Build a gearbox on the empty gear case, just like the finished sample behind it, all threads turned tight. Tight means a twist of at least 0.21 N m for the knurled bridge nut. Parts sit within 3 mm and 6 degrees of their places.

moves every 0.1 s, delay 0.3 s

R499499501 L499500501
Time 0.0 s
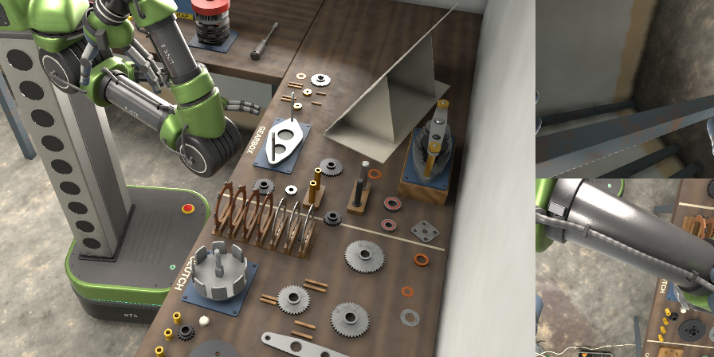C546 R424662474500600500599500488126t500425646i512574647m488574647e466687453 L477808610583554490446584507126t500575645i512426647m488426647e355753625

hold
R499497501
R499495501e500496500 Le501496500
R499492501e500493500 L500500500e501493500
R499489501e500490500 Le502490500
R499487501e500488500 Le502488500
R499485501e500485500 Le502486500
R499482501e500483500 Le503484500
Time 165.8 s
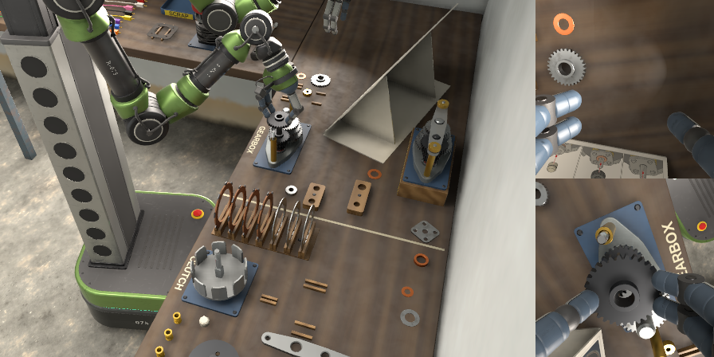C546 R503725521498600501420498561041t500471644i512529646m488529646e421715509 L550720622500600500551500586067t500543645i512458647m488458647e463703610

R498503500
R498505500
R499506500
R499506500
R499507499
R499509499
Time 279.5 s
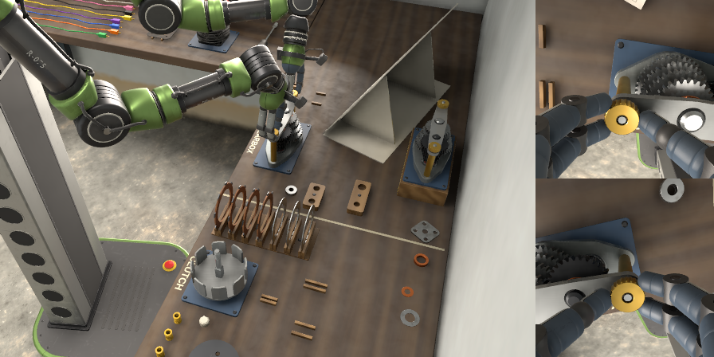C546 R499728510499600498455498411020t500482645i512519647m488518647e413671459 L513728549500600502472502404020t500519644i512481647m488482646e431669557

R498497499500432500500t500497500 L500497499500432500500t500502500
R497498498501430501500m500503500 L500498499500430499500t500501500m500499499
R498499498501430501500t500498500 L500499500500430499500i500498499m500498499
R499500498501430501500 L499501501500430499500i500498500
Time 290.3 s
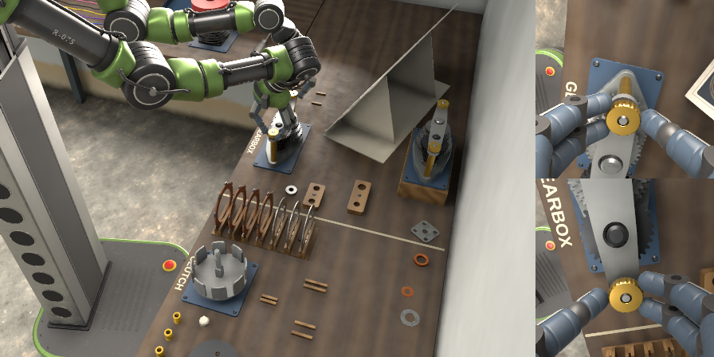C546 R499728510502600499591497460023t500478646i512518647m488518647e436656469 L514729549497600500597503477022t500520646i512481647m488482647e411676554

R498498500500527499500t500509498i500494498 L499498498500527500500t500487495i500511496
R498498500500543500500 L499498498500542500500
R498498500500551500500 L499498498500551500500
R499499501501554500500t500508497 L499498498499554499500m500509497
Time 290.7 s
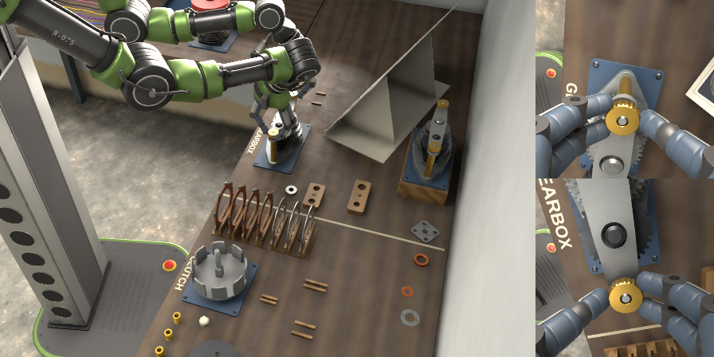C546 R499729510502600499588497453020t500481645i512518646m488517647e434658467 L514729549497600500595503470019t500519645i512482647m488482646e412676554

R499499501501555500500m500492497 L499498498499555499500
R499498501501555500500 L498498498499555499500
R499498501501555500500 L498498498499555499500
R499499501500554499500 L498498498499555500500
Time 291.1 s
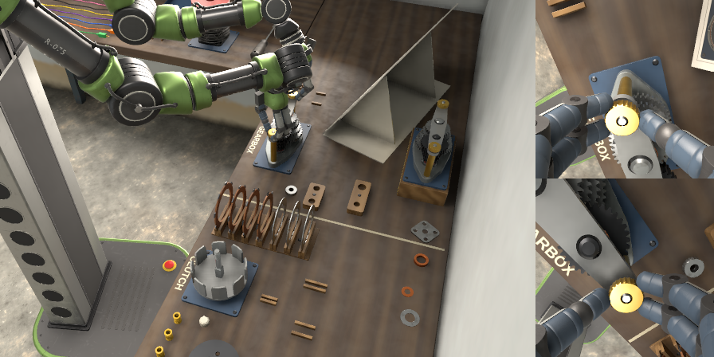C546 R499728510502600497555497416020t500481645i512518646m488517647e428663464 L514729549497600502570504428019t500518645i512482647m488482647e416675555

R499499500500554499500t500508497i500492497m500490497 L498498499499555500500
R499499500501545499500t500509497i500491497m500489497 L499498499499545500500
R499499500501528499500t500511496i500490496m500488496 L499498499500528500500
hold
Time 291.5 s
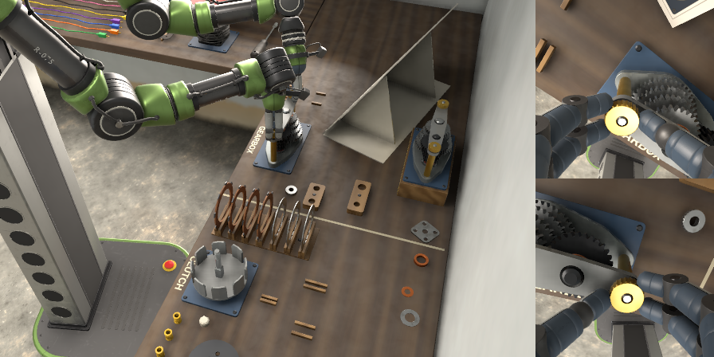C546 R499728510499600497486497401019t500481645i512518646m488518647e416669460 L513729548500600503505503400019t500518645i512482647m488482647e427671557

R499499500500504500500 L499498499500504500500
Ri500490497
hold
Rt500508498i500492498m500491497 Lt500491497i500508497m500508497
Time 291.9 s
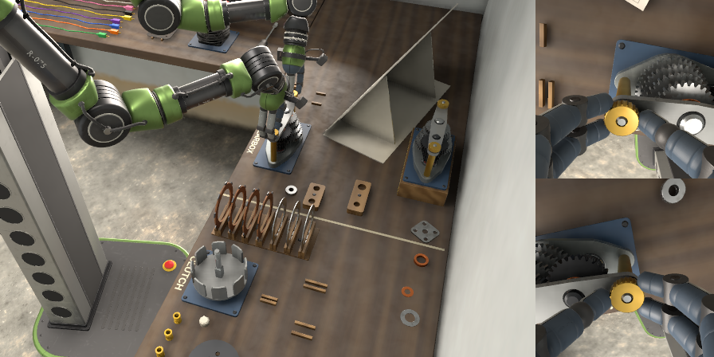C546 R499729510499600498455498411019t500482645i512518646m488517647e413671459 L513729548500600502472502404019t500518645i512482647m488482647e431669557

Rt500503499i500497499m500497499 Lt500497499i500503499m500503499
R498498500500495500500t500499500i500501500m500501500 L499498499500494500500t500501500i500499500m500499500
R498497500499476500500t500498500i500502500m500502500 L500496499500476500500t500502500i500498500m500498500
R498496500499454500500t500497500i500503500m500503500 L500495499501454500500t500503500i500497500m500497500
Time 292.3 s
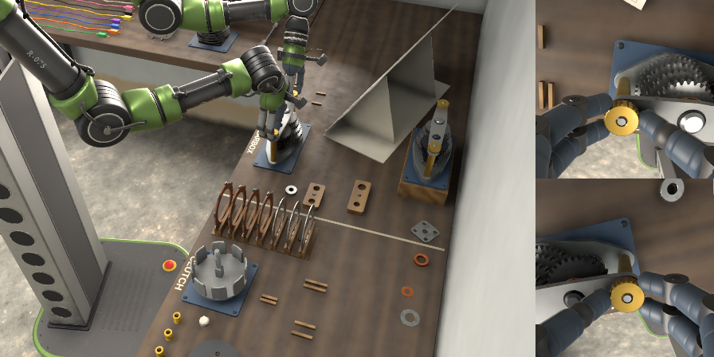C546 R499728510499600498454498411020t500481645i512519646m488518647e413671459 L513729548500600502472502404020t500518645i512482647m488481647e432669557

R498496499500438500500t500497500 L500496499501439500500t500504500i500497500m500497500
R498496499501432500500 L500497499500432500500t500503500
R497498498501430500500t500498500m500503500 L501498499500431499500i500498500
R498499498501430500500i500501500 L500499500500431499500t500501500
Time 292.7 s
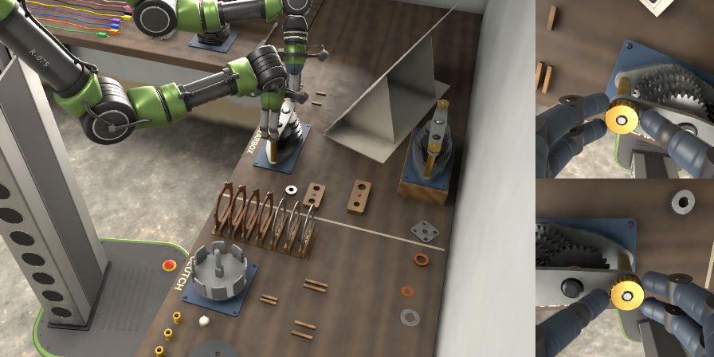C546 R499728510500600496494496400026t500478645i512522647m488521647e418668460 L513728549499600503513503401026t500522645i512479647m488478647e425672557

R499501498500430501500t500499500 L499501500500431499500
R499502498500434501500t500499500 L498503500500434499500
R499501499500453501500 L499502500500453498500
R498500499501474501500 L499500499500475498500
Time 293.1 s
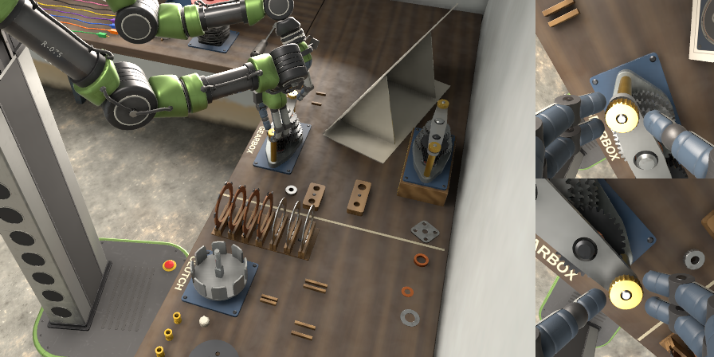C546 R499728510503600498568496427030t500476645i512523647m488524647e430661465 L514728549496600502581504441030t500524645i512477647m488477647e415675555

L499499499
hold
hold
hold
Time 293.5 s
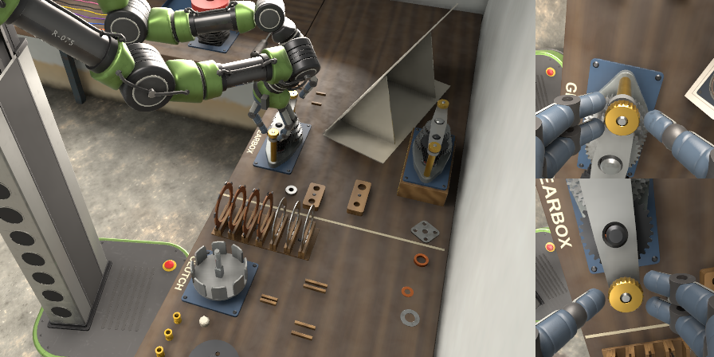C546 R499729510502600499592498461030t500476645i512523647m488524647e436656469 L514729549497600500598503478030t500524645i512477647m488477647e411676554

R500499500500501500500t500504500i500495500m500494499 Lt500496501i500506500m500506500
R500499500500502500500 L499500499500501500500
Ri500495500m500494500 Lt500495500i500506500m500506500
R499499499500502500500t500504500i500495500m500495500 L499499499500502500500t500494500i500506500m500506500
Rt500499500i500495500m500495500 L499499500500502500500t500497499i500503499m500503499
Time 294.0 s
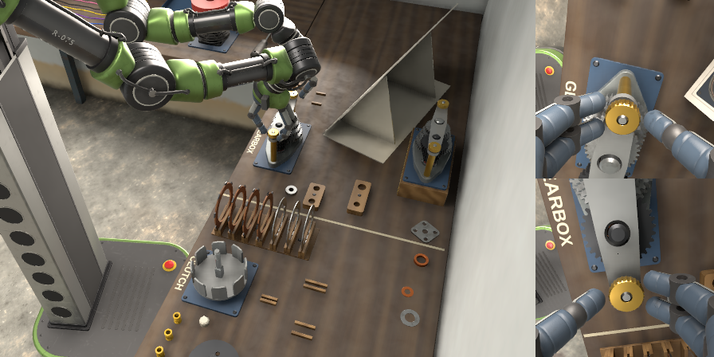C546 R499728510502600499592498461027t500478645i512521647m488521647e436656469 L514729549497600500598503479026t500522646i512479647m488479647e411676554

R499499499500502500500t500502499i500498499m500498499 L499499500500502500500t500492497i500506497m500506497
Rt500507498i500495498m500495498 L499500499500502500500t500487495i500510496m500510496
R498500500500505500500t500513496i500492497m500492497 L499499499500505500500t500486494i500511496m500511496
R498499500500519499500t500513496i500491497m500492497 L499498499500519500500t500487495
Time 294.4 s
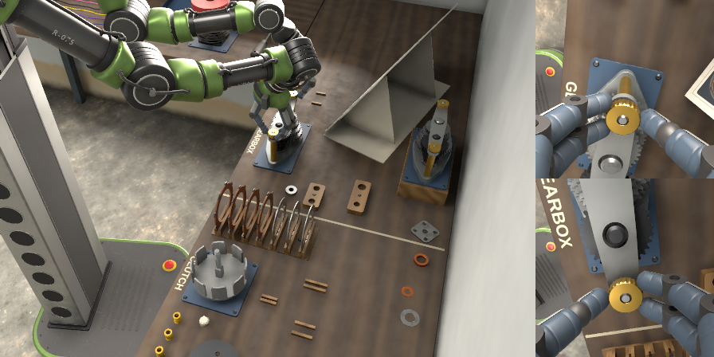C546 R499728510502600499591498459022t500478645i512518647m488517647e436656469 L514729549497600500597503477021t500520646i512482647m488482647e411676554

R498499500500536499500t500513496i500490497m500490497 L499498498500535500500
R498499500500548500500 L499498498500547500500
R498498500500553500500 L499498498500553499500
R499499500501554500500m500490496 L499498498499554499500
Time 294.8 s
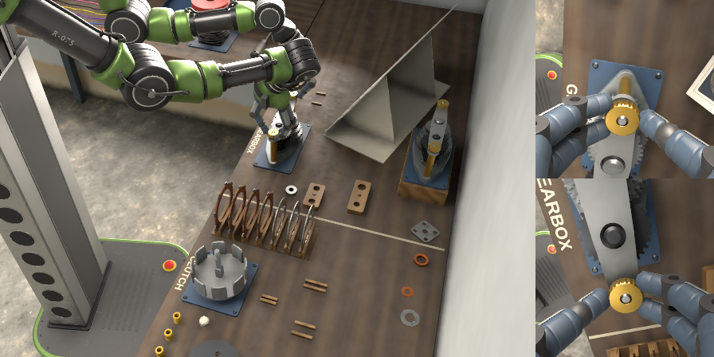C546 R499728510503600499586497448019t500481645i512517646m488517646e433659467 L514729549497600501594503465019t500518645i512482647m488482647e412675554

R499499501501555500500 L499498498499555499500
R499499501501555500500 L499498498499555500500
R499499501501555500500 L499498498499555500500
R499499500501554500500 L498498499499554500500
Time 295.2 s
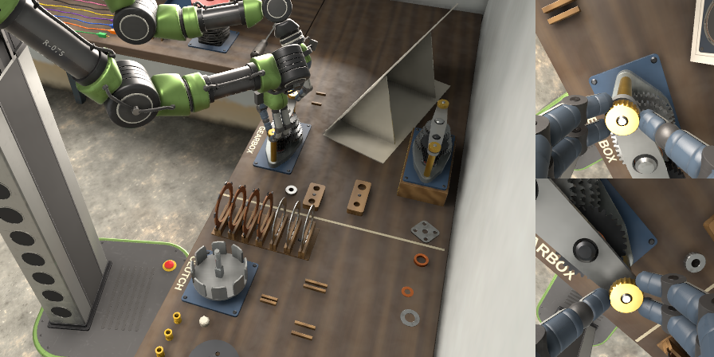C546 R499728510501600497541497409019t500481645i512517647m488517647e424665462 L513729549498600502557503418019t500518645i512482647m488483647e419674556

R499499500501551500500 L498498499499551500500
R499499500501537499500 L499498499499537500500
R499499500500520499500
hold
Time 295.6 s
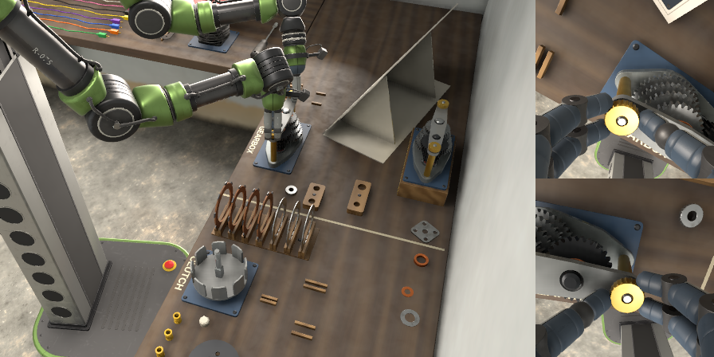C546 R499728510499600497486497401019t500482645i512518647m488518647e418669460 L513729549499600503505503400019t500518645i512482647m488482647e426671557

hold
hold
hold
R498499500500499500500t500505498i500494498m500494498 Lt500494498i500505498m500506498
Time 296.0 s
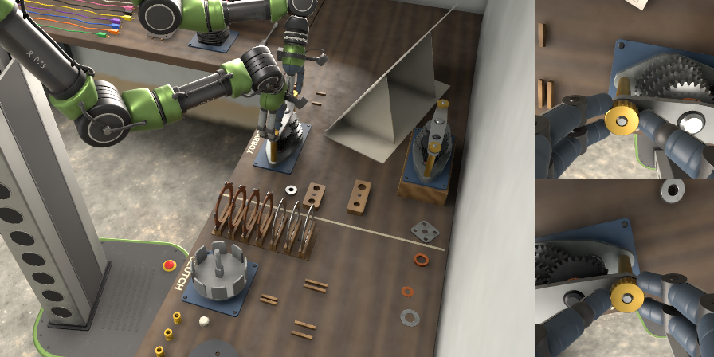C546 R500728510499600498455498411019t500482645i512518647m488518646e413671459 L513729549500600502473501404019t500518645i512482647m488482647e432669557

R498498500500495500500t500499500i500499500m500499500 L499498499501495499500t500501500i500501500m500501500
R498497500500476500500t500498500i500501500m500501500 L500496499501476499500t500502500i500499500m500499500
R498496500499454500500t500498500i500502500m500503500 L500495498501454500500t500503500i500498500m500498500
R498496500500438500500t500497500i500503500m500504500 L500496499500439500500t500503500i500496500m500497500
R498496500500432500500t500497500i500503500 L500497499500433500500t500503500i500496500m500497500
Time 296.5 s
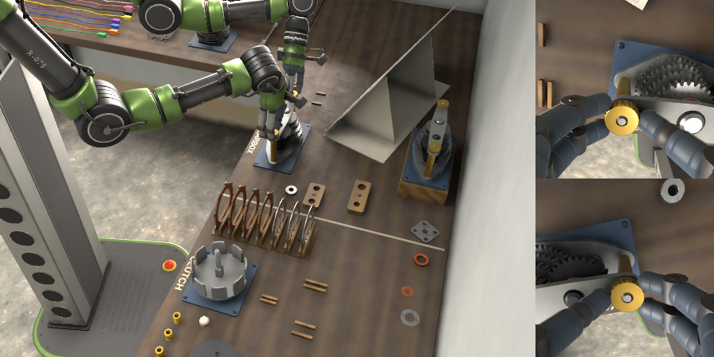C546 R499728510499600498461498408022t500480645i512520647m488519647e414670459 L513729548500600502480502402022t500520645i512481647m488481647e430670557

R498498499501430501500t500498500 L501498500500431500500
R498499498501430501500i500502499 L501499500500431499500
R499501497501430501500t500499500 L499501500500430499500t500501500m500499499
R499502498500434501500 L498503500500434499500
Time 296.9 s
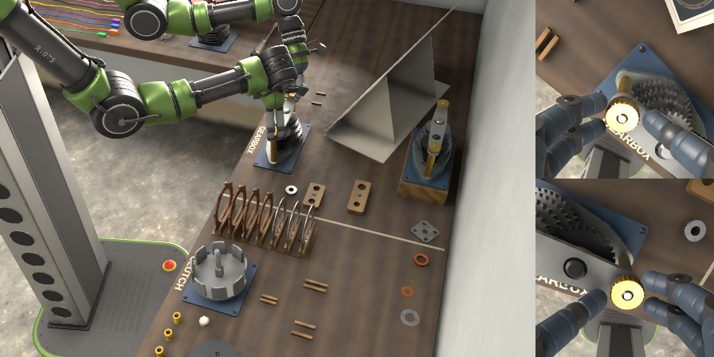C546 R499728510502600497534496406028t500477645i512523647m488522647e424665462 L514728549497600502551503414029t500523645i512477647m488477647e420674556

R499501499500453501500m500501500 L498502500500453498500
R498500499500475501500
hold
hold
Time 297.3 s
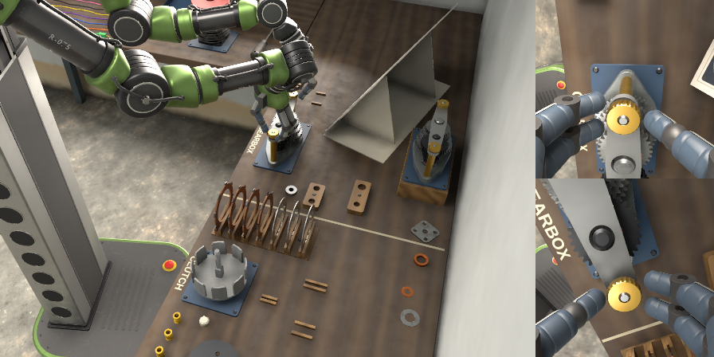C546 R499728510503600498586497449030t500476645i512524647m488523647e433659467 L513729549496600500594504466030t500524645i512477647m488477647e413675554

hold
hold
Rt500504500i500495500m500494499 Lt500495500i500506500m500505500
L499499499
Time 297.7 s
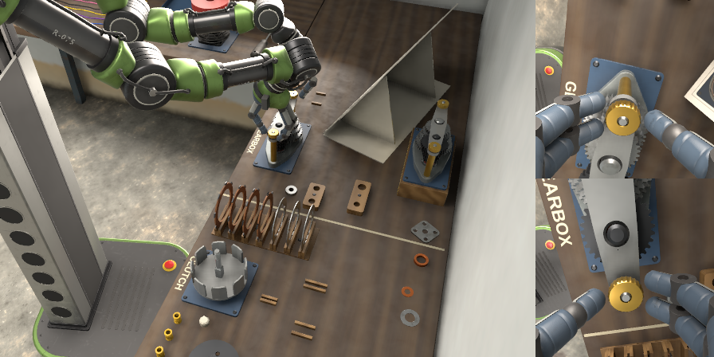C546 R499728509502600499592498461030t500476645i512524646m488523647e436656469 L514729549498600500598502479030t500524645i512477647m488476646e411676554

R499499500500501500500t500504500i500495500m500494500 L499499499500501500500t500495500i500506500
R499499500500502500500t500499500i500495500m500495500 L499499499500502500500t500499500i500506500m500505500
Rt500499500i500495500m500496500 Li500501499m500505500
R499499499500502499500t500503499i500499499m500498499 L499499499500502500500t500498499i500503499m500501500
R498500499500502500500t500508498i500495498m500495498 L499499499500502500500t500493498i500506498m500503499
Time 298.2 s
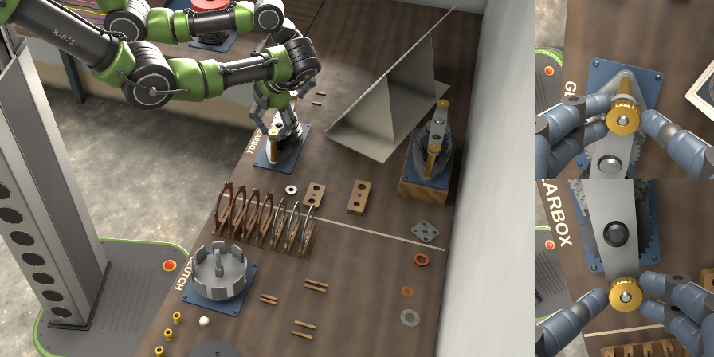C546 R499729510502600499592498461023t500479645i512519647m488518647e436656469 L514729549497600500598502478022t500520646i512481647m488481647e411676554

R498500499500505500500t500513496i500492497m500492497 L499499499500505500500t500488496i500510497m500506497
R498499500500519500500t500512496i500490497m500490497 L500499499500519500500t500490496i500509497
R498498500500535499500t500512496 L500499498500535500500t500490497
R498498500501548499500t500508498i500493498m500493498 L499498498500547500500t500491497m500506498
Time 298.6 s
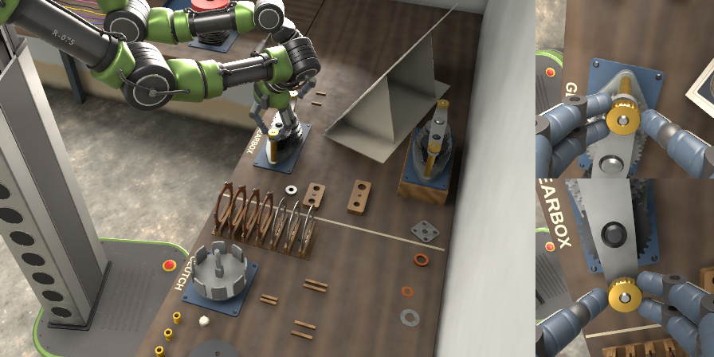C546 R499729510502600499591497458020t500480645i512518646m488517646e436656469 L513729549497600500597503476020t500520645i512482647m488482647e411676554

R498498500501553500500 L499498498500552499500i500509497
R499499501501554500500t500509497i500492497m500491497 L499498498499554499500m500507498
R499499501501554500500t500510497i500491497 L499498498499555499500
R499499501501555500500t500509497i500492497 L499498498499555500500t500490497i500510497
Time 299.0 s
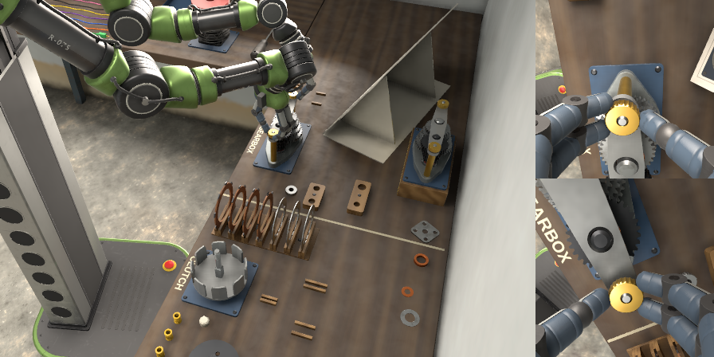C546 R499729510502600497567496426020t500481645i512518647m488517647e429662464 L514729549497600501580503440019t500519645i512482647m488482646e415675555

R500498501501555500500t500510496i500491497m500490496 L499498498499555500500m500508498
R500499501501555500500t500511496i500490497m500489496 L498499498499554500500t500488496i500512496m500509497
R500499500501551499500 L498499498499551500500m500510497
R499499500500536499500 L499499499500537500500
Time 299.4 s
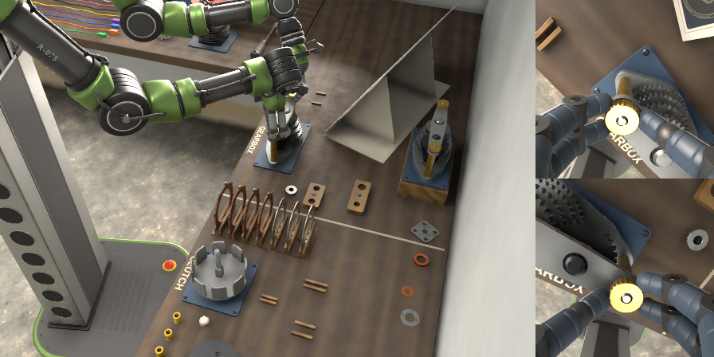C546 R499729510500600497518497402019t500481645i512518646m488517647e422667461 L513729549499600502536503407019t500519645i512482647m488482646e421673556

R499499500500520499500i500490496 L499499499500520500500
hold
hold
hold
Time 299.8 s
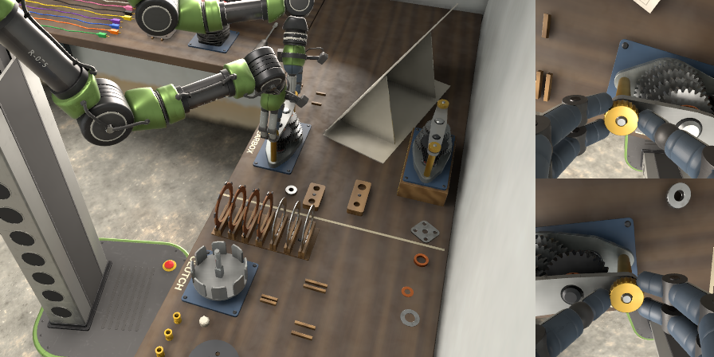C546 R499729510499600498458497409019t500481645i512518647m488517647e414670459 L513729548500600502476502403019t500518645i512482647m488482646e431669557

hold
R499498500500498500500t500505498i500495498m500494498 L499498499t500494498i500507498m500505498
R499498500500494500500t500499500i500499500m500499500 L500498499500495500500t500501500i500501500m500501500
R499497500500476500500t500498500i500501500m500501500 L500497499501476500500t500502500i500499500m500499500
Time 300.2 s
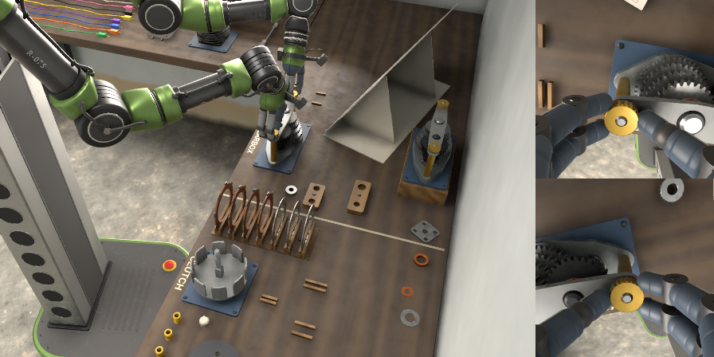C546 R499729510499600498455498411019t500481645i512518646m488517647e413671459 L513729548500600502473502404019t500518645i512482647m488482646e431669557

R498495500499455500500t500497500i500502500m500502500 L500495499501455500500t500503500i500497500m500497500
R498495500500439500500t500497500i500503500m500504500 L500496499501439500500t500503500i500496500m500497500
R498496499500431500500 L500497499500432500500t500503500i500496500m500497500
R498498499501430500500t500499500 L500498499500431499500i500497500m500498500
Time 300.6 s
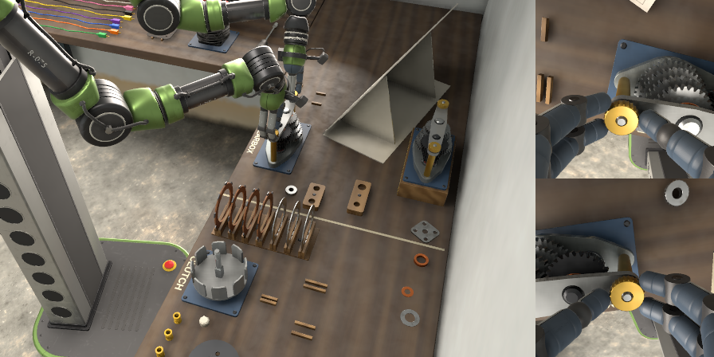C546 R499728510499600498468497405023t500480645i512520647m488519647e414670459 L513728548499600502486502401023t500520645i512481648m488479647e431670557

R498499498501430500500t500499500m500502499 L500499500500431499500t500502500i500498499
R498501498501430501500 L499501501501431499500i500499499
R499503498500434501500i500501500m500501500 L499503501500434499500i500500499
R499502499500453501500t500499501 L499502500500453498500
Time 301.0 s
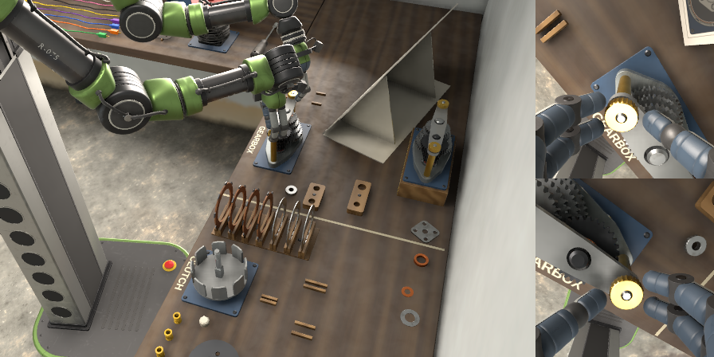C546 R499728510502600497552496415028t500477645i512523647m488522647e427663463 L514728549497600502567504426030t500523645i512476647m488476647e417674555

R499500499500475501500
hold
hold
hold
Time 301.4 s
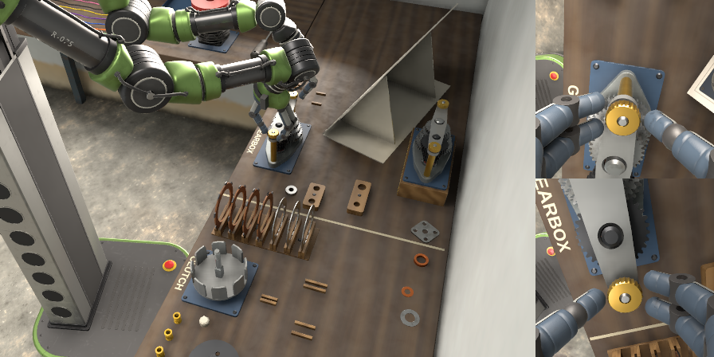C546 R499729510503600499591497459030t500476646i512523647m488523647e436656469 L514729549497600500597503477030t500524645i512476646m488476647e411676554

R498499499500500500500
Rt500506500i500494500m500495500 Lt500495500i500504500m500506500
hold
R499500500500501500500t500506500i500494500m500495500 L499499499500501500500i500504500m500506500
R499499500500502500500t500501500m500494500 Lt500495500i500504500m500506499
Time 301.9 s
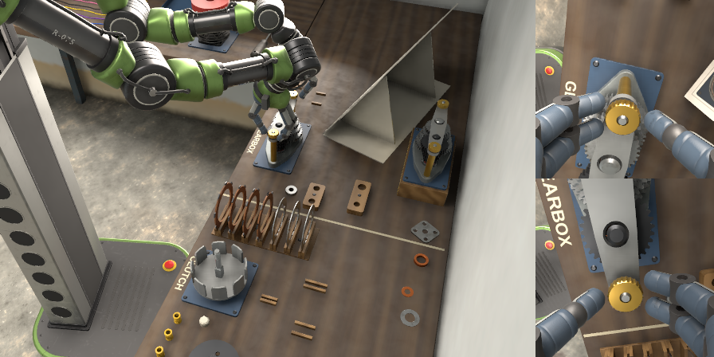C546 R499729509502600499592497461031t500476646i512524647m488523647e436656469 L514729549497600500598503479030t500524645i512476646m488476647e411676554

Ri500499499 L499499499500502500500t500501500i500504500m500501499
R499499499500502500500t500505498i500496498m500498499 L499500499500502500500t500501500i500501500
R499500499500502500500t500511496i500492497m500495497 L499500499500502500500t500495498i500503499m500505498
Rt500512496i500491498m500494497 L499499499500502500500t500489497i500506498m500509498
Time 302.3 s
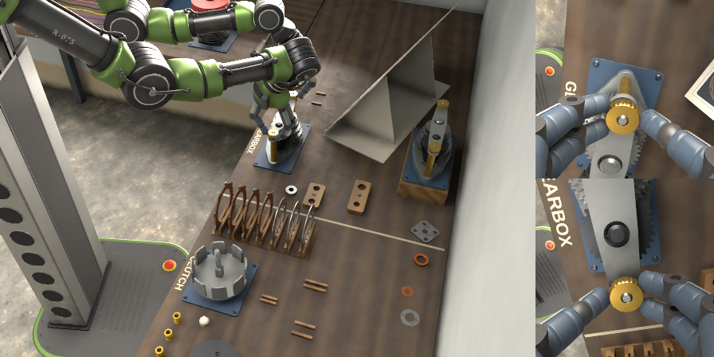C546 R499729510502600499592497460022t500480646i512519647m488518647e436656469 L514729549497600500597503478022t500520646i512480646m488481647e411676554

R499499500500511499500 L499499499500511500500t500490497i500507498m500509498
R499498500500528499500i500492498m500493498 L499499499500527500500
R499498500501543499500t500511496 L499498498500542500500
R499499500501551500500t500512496i500491497 L499498498500551500500
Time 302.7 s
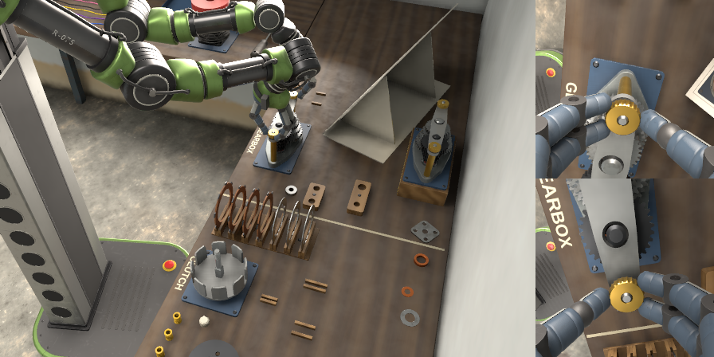C546 R499729510502600499591498458019t500481646i512518647m488517646e435657468 L514729549497600500597503475020t500519645i512481646m488482647e412676554

R499499500501553500500m500492498 L500498498499554499500
R499499501501554500500 L499499498499554499500
R499498501501555500500i500490497m500492497 L499498498499554499500
R500499501501555500500 L499498498499554499500t500491497
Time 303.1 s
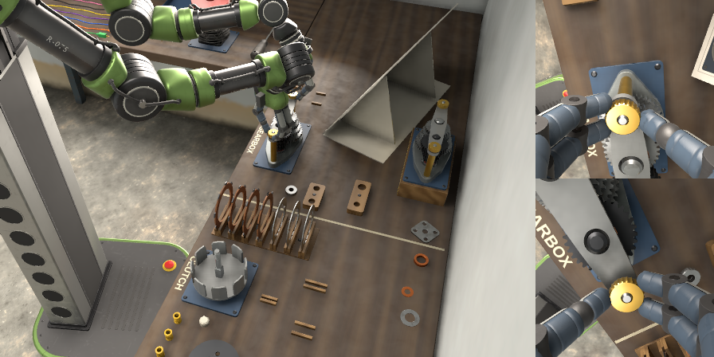C546 R499729510502600498561497421019t500481645i512518647m488517646e428663464 L513729549497600502575504434019t500519645i512482647m488483647e416675555

R500499500501554500500t500512495i500490496m500491496 L499499498499554500500t500490497i500508498m500509497
R500499500500554500500i500489496 L499499499500555500500t500489496i500509497m500510496
R499499499501545499500m500490497 L499499499500545500500t500488495i500510496m500512495
R499498500501528499500t500513495 L499499499500528500500m500512496
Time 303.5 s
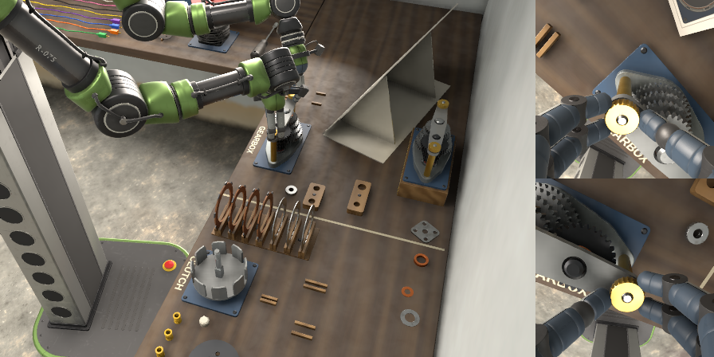C546 R499729510500600497502497400019t500482645i512518647m488518647e419668460 L513729548499600502522503402019t500519645i512481647m488482647e425672557

hold
Ri500488496 L500498498500504500500t500489496
hold
hold
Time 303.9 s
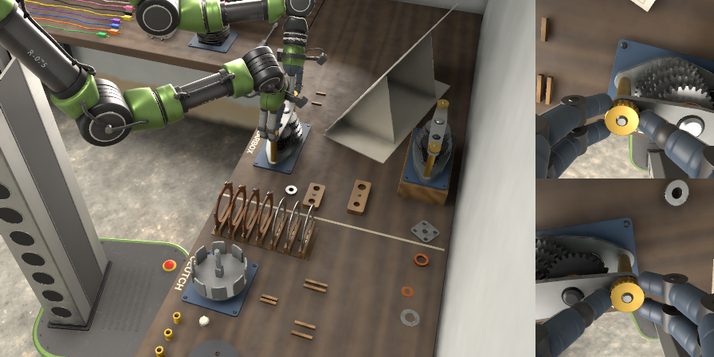C546 R499729510499600498458498409019t500482645i512518647m488517646e414670459 L513729549500600502477502403019t500518645i512482646m488482647e430670557

Rt500510497i500491497m500492497 L500498499500499500500t500492497i500508498m500509497
R499498499500495500500t500503499i500497499m500497499 L500497499500495500500t500497499i500503499m500503499
R498496500500476500500t500499500i500501500m500501500 L500496498501476500500t500501500i500499500m500499500
R498495500500455500500t500498500i500502500m500502500 L501495498501455500500t500502500i500498500m500498500
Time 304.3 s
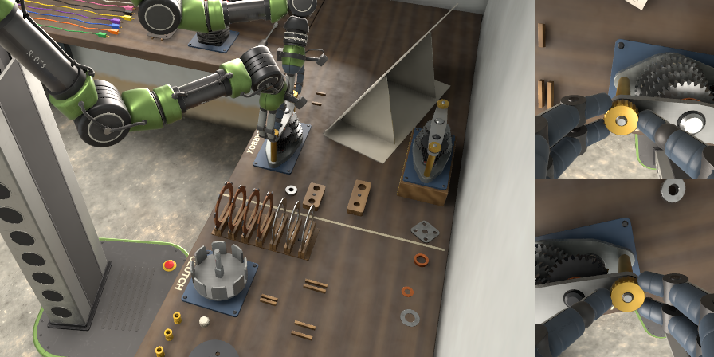C546 R499729510499600498456498410019t500482645i512519647m488517647e413671459 L513729548500600502473502404019t500518645i512481646m488482647e431669557

R498495499500439500500t500497500i500503500m500503500 L501495499501439500500t500503500i500497500m500497500
R497496499500433500500t500496500i500503500m500504500 L500496500500432500500t500504500i500496500
R497498498501431500500i500503500 L500498500500431499500t500503500i500498500
R498499498501431501500m500503500 L500499500500431499500m500498500
